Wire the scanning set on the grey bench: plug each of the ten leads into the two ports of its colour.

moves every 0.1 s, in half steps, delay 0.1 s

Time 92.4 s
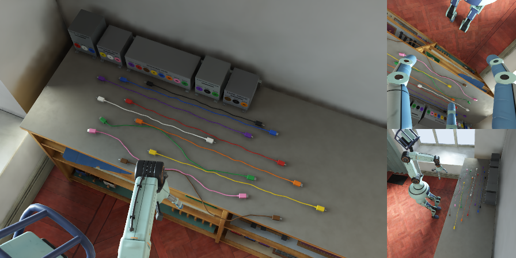C564 R470838346500600500404500528142t500418647i571541647m429541647e463752263

hold
B504500499
B514499497
B528498493
B542496490
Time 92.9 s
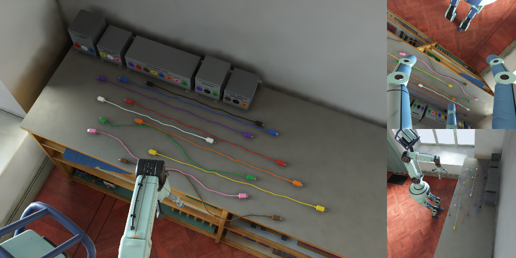C564 R471838349500600501404500529142t500418647i571541647m429541647e464752265

B552496488
B558495487
B561495486
B558495486
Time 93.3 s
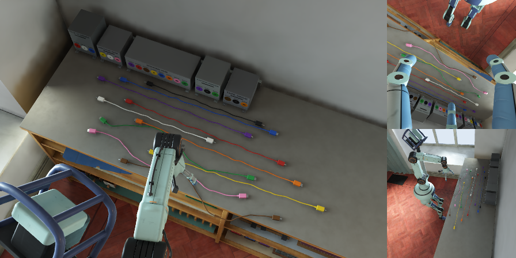C564 R483838371500600500405500533142t500418647i571541647m429541647e472752285

B554495487
B546496489
B535497492
B520499495
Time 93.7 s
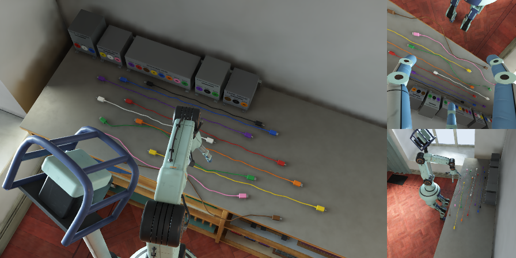C564 R496838391500600500407500536142t500418647i571541647m429541647e482752306

hold
hold
hold
hold
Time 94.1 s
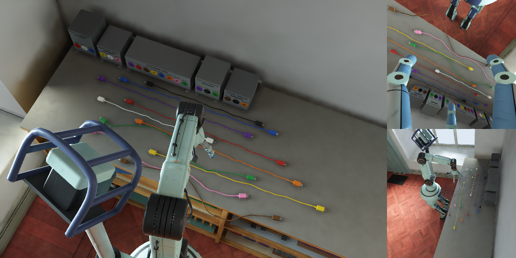C564 R497838393500600500407500537142t500418647i571541647m429541647e484752311

hold
hold
hold
hold
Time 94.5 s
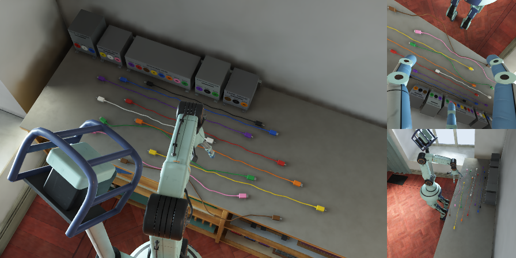C564 R497838393500600500407500537142t500418647i571541647m429541647e484752311

hold
R498506510503508500500t500502500i498499500m502499500
R493514519507516502500t500512500i490494500m510494500
R486524530509524505500i490494500m510494500
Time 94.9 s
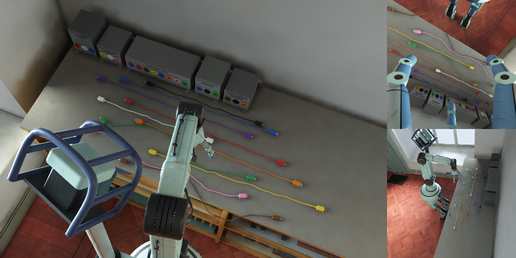C564 R497839395500600501408499540142t500420647i569540647m431540647e484752311

R484528540512530505500t500510499i491495499m509495499
R484530543514534507500t500506499i491495499m509495499
R482530541515536508500t500505500i490495500m510495500
R483528538515536508500t500505500i489494500m511494500
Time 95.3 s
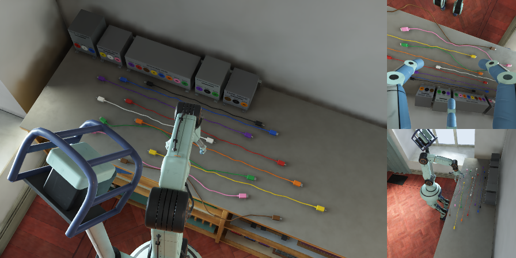C564 R494845403496599511420491560114t500434646i555532646m445532646e484753315

R483528538513534510500t500507500i489494500m511494500
R483528538513534510500t500508500i490494500m510494500
R484526537512534511500t500509500i490494500m510494500
R484524534512534511500t500509500i490494500m510494500
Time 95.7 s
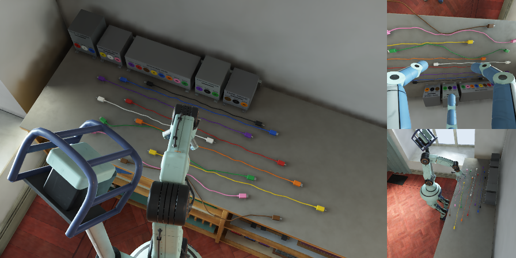C564 R490851412494598521440479577088t500442646i543525647m457525647e485753319

R486522533512534511500t500509500i490494500m510494500
R485522531512534511500t500508500i490494500m510494500
R486522530512534514500t500512500i490494500m510494500
R488522529512534514500t500512500i490494500m510494500
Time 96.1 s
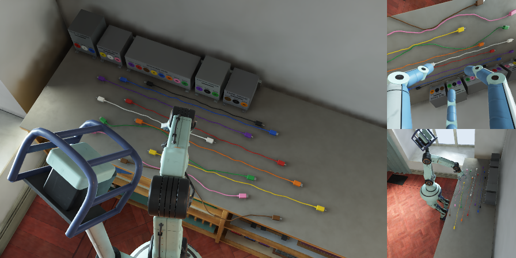C564 R486856419493595531464469588062t500454646i531518647m469518647e485754324

R488522529512534514500t500512500i496497500m504497500
R488520529510532515500t500512500i495497500m505497500
R489518527510532515500t500512500
R491520526510534515500t500506498i489494496m511494496
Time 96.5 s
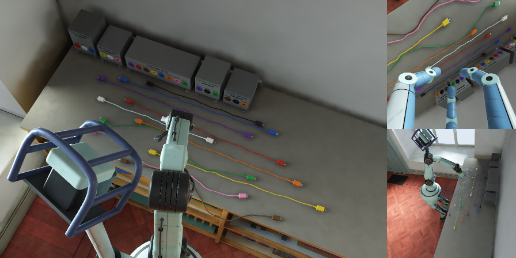C564 R484861426491591540491459591040t500470647i523513647m477513647e485755328

R489518525510534515500t500504500i499499500m501499500
R489518525510534515500t500507498i492495497m508495497
R491518523510532518500t500514495i485492492m515492492
R492518522510532518500t500499501i504502501m496502501
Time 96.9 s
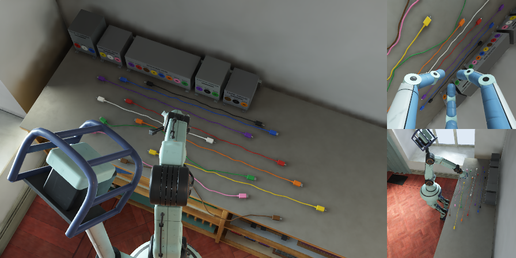C564 R482865431493587548518454587022t500479645i515509644m485509644e485756332

R494516521511534517500
R494514518511532517500
R494514518510532518500
R495514519510530518500
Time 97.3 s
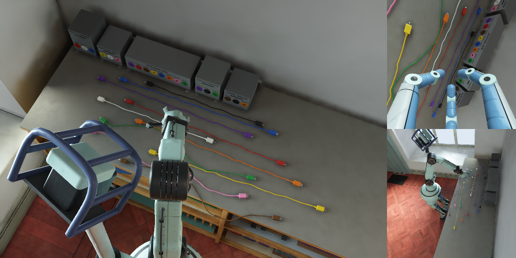C564 R481868436495582557545451575031t500476646i520511646m480511646e485758336

R497516518510532518500
R497514515510532518500
R496512514511532519500
R497512513511530519500
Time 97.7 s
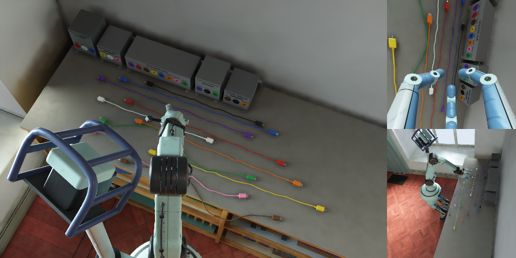C564 R480871440498578563567454558033t500476647i521512646m479512646e484759340

R499512514511530519500
R500512513512530521500
R501512510512530521500
R502510509511530519500
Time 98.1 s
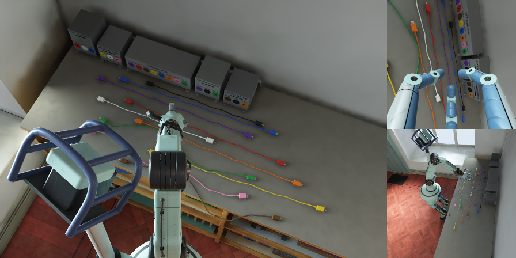C564 R480873443502572570585462537033t500476647i521512646m479512646e483761344

R504510507512530521500
R504510507514528520500
R504510507514528520500
R505510503514528522500
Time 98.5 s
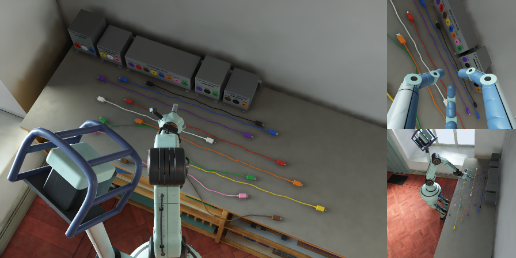C564 R481875445507566575595473514033t500476647i521512646m479512646e483763347

R505508503514528522500
R507508502515528521500
R506508500515528521500
R507506499515526521500
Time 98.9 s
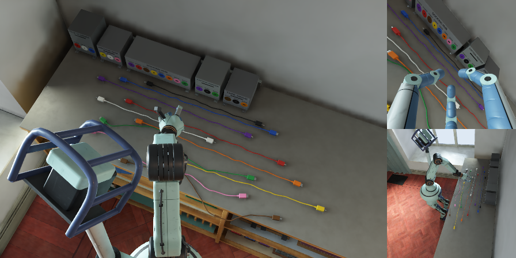C564 R483877445513559580599490491033t500476647i521512646m479512646e481765351

R507506499517526520500
R509504498518528521500
R509504498518526521500
R509504495518524521500
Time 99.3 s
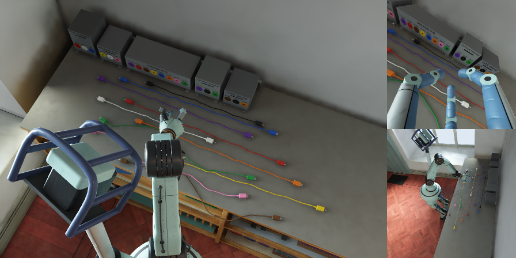C564 R485878445521551583595508471033t500476647i521512646m479512646e480767355

R510502494521524522500
R509500492521524522500
R509500492521522522500
R508500491521520522500
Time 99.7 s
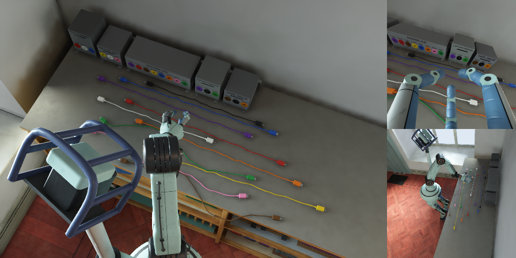C564 R487878444528543586586529458033t500476647i521512646m479512646e478770359

R509500489521520519500
R506498492516514513500
R505498493511510509500
hold
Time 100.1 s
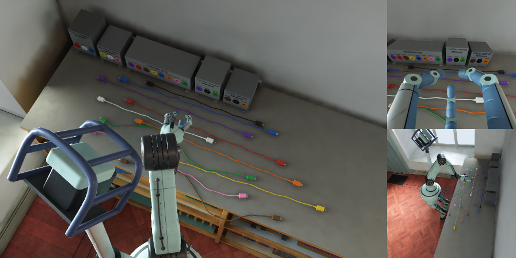C564 R489877442534535587576545453033t500476647i521512646m479512646e477772362

R500500500501502502500
hold
R500500500
R502500499
R511504501
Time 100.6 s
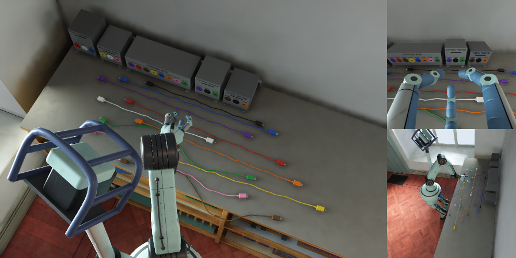C564 R489877442535534587574547452033t500476647i521512646m479512646e476773362

R524508506501502502500
R540514511505510506500
R550516513506518510500
R550518513509526514500
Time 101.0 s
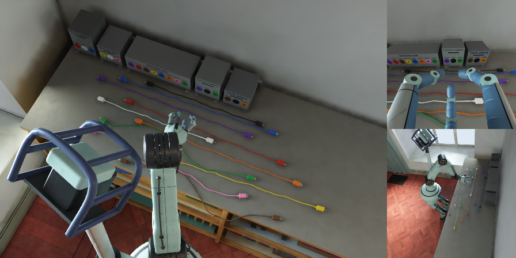C564 R494878443537534587572549451033t500476647i521512646m479512646e478774364

R546514511511530517500
R543516511513532518500
R540514511511530517500
R542514512510532518500
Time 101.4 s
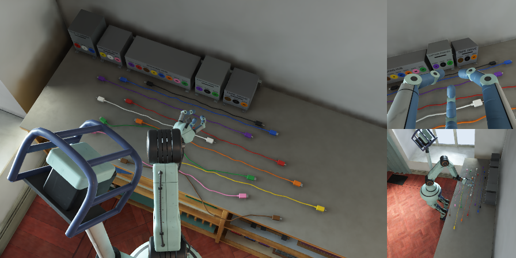C564 R505882445550532580554561442033t500476647i521512646m479512646e479779369

R542514512511532519500
R540514511513532518500
R542512509511532517500
R542512512511530517500
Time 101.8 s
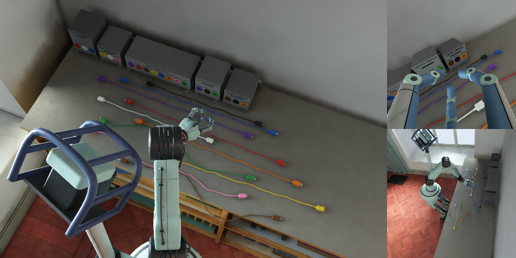C564 R514885447563534570530572438033t500476647i521512646m479512646e480783373

R542512512511530517500
R542514512510530518500
R542512512510530518500
R543512511513532518500
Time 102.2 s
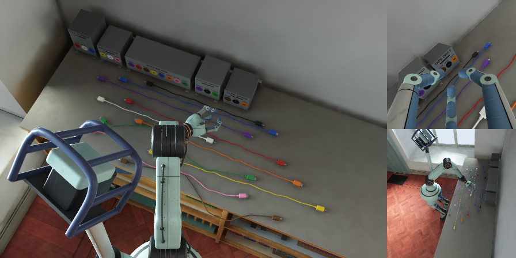C564 R524888450573537557506579440033t500476647i521512646m479512646e482787376

R543512511513532518500
R542512512511530517500
R542512512510530518500
R544514512510530518500
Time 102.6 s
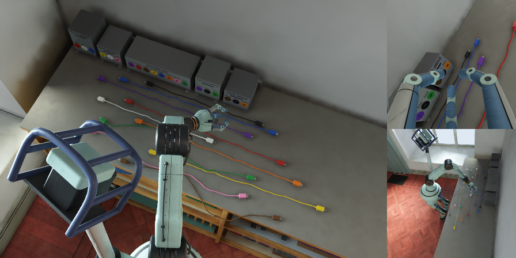C564 R533891452580543542482584448033t500476647i521512646m479512646e485790379

R544512512511530517500
R543514511513532518500
R542514512513530518500
R543516511511530517500
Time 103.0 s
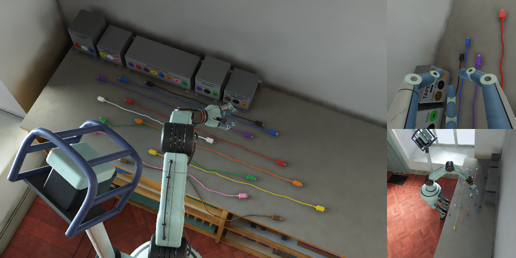C564 R543894454582551527460584463033t500476647i521512646m479512646e489795382

R543518511511530517500
R539522509511530519500
R536526509511530519500
R538534508510528515500
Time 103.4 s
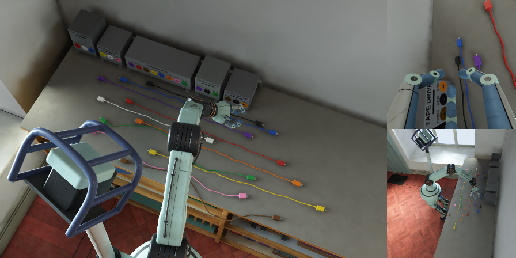C564 R551899456579560513442579481033t500476647i521512646m479512646e494801385

R536540506507522512500
R527534504506512508500
R514524501503504503500
R507512499
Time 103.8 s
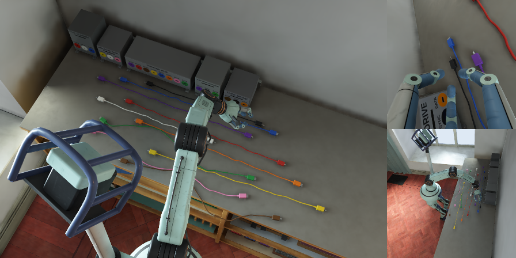C564 R558906457574567504433574496033t500476647i521512646m479512646e499809388

hold
R500500500
hold
hold
hold
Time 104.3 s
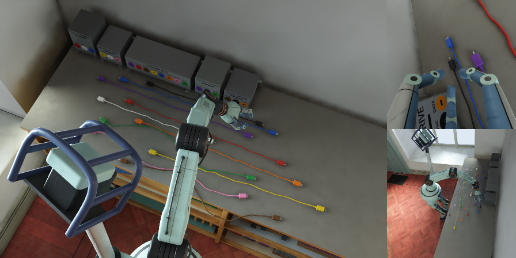C564 R559908457574567504433574496033t500476647i521512646m479512646e499811388

R520502502
R541504502502498499500
R552510503
R555514503500496497500
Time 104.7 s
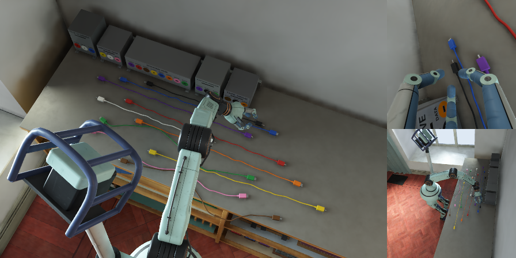C564 R565909457574567505433574496033t500476647i521512646m479512646e502812388

R541524505
R527532501
R513532503500498500500
R504530502
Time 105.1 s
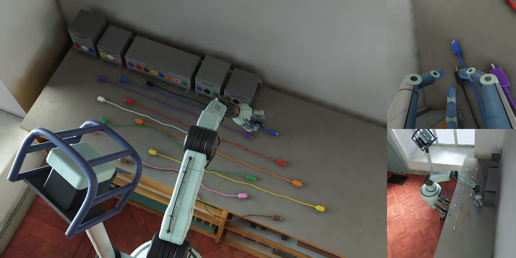C564 R573914458575566506434575495033t500476647i521512646m479512646e506817389

R502522499
R502514499
R500506500
hold
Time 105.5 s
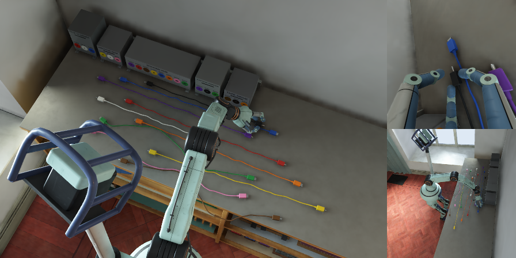C564 R573918458575566507434575494033t500476647i521511646m479512646e507821390

Rt500506500i496499501m505498501
Rt500512500i490496500m510495500
Ri490495500m510495500
Rt500504498i494497497m506497497
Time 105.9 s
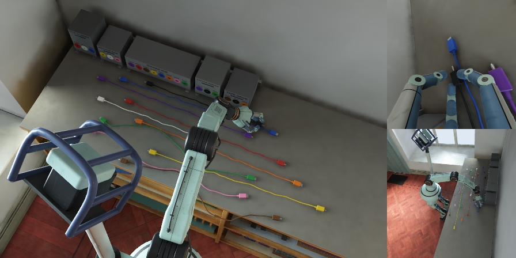C564 R573918458575566507434575494020t500484647i517509647m484509647e507821390

Rt500512494i482491490m518490490
Rt500519489i472486482m528485482
Rt500521487i468485477m532484477
Rt500512492i470489480m529488480
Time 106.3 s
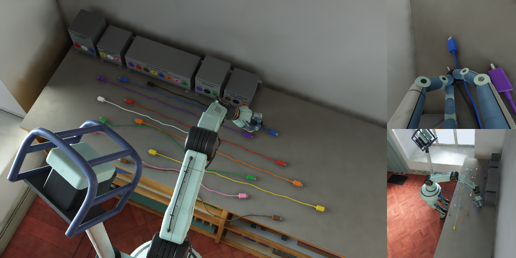C564 R573918458575566507434575494006t500497641i515502645m487503645e507821390

Rt500508496i473491484m525490484
Rt500506497i474492485m524491485
hold
Rt500505497i475493485m523492486
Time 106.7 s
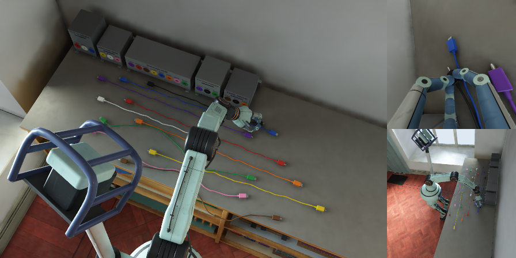C564 R573918458575566507434575494005t500498641i515502646m487503645e507821390

Rt500504498i477493487m521493488
R499500498t500503499i478494488m520493489
R498498491t500502499i479495489m519494490
R493492482t500502499i480495489
R487480469t500501499i481496490m518495491
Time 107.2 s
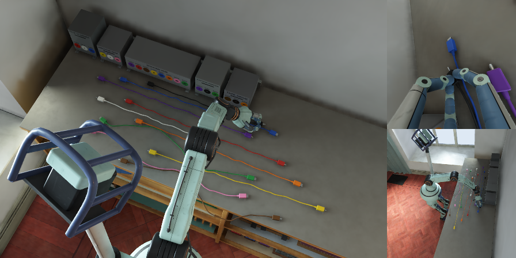C564 R573918457575566507434575494005t500497641i515502646m486503646e507820390

R482468460t500501500m517495492
R486448465i482497491
R491436476t500501500
R495442488m516496492
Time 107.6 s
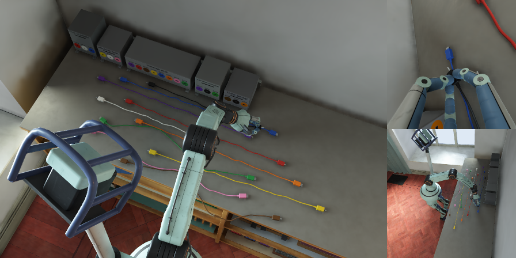C564 R570911450575566507434575494006t500497642i515502646m486503646e506809386

R499460496t500499500i483498492m515496492
R500478500i484498493m515497493
Rt500499501i484499493m514497493
Ri483498492m515496492
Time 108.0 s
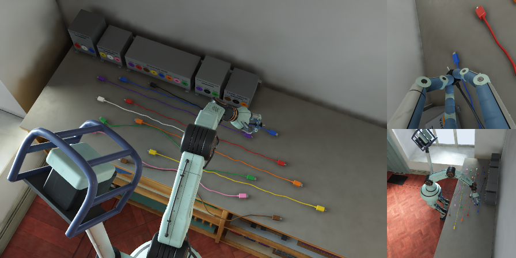C564 R569902448575566507434575494006t500496642i515502646m486503646e505802383

Rt500501500m516496492
hold
Rm515496493 B500499500
Rt500499500i484498492 B500496500
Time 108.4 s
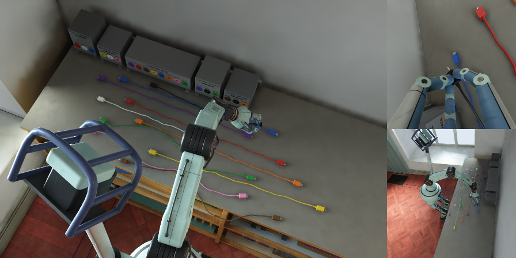C564 R569902448575566507434575494006t500496642i515502646m486503646e504802383

Ri484499493m514497493 B500492500
B500489500
Rt500501500i483498492m516496492 B500487500
Ri482497491m517495491 B500484500
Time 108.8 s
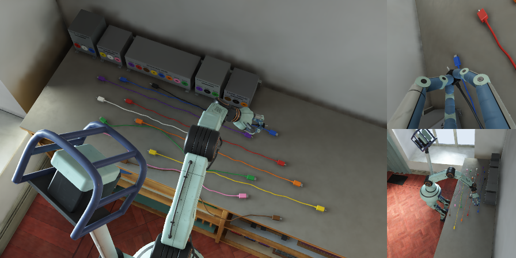C564 R573902447575566507434575494007t500496642i515502646m486503646e507802382

Rt500502499i481497490 B500481500
Ri481497491 B500479500
Ri482497491 B500477501
Rt500501500 B500474501
